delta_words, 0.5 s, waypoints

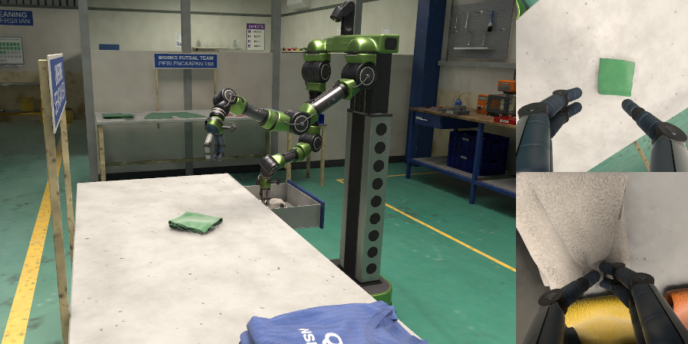R 43 761 2459, -1 100 1, 30 1 -95, 0, tips 0 -11 144, 12 5 147, -12 1 145. L -167 388 1850, -6 99 -15, -36 -16 -92, 56, tips 0 37 145, 12 -36 147, -12 -36 147. Base. Camera 1441, 0 23 97, 100 -1 0

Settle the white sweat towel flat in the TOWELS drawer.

R right 4 down 7 near 11 tipnear 4 cw 1 tipright 1 open 1t500523488i500481489m500484491 L right 0 open 1t500501500i500500500m500500500 B500500500
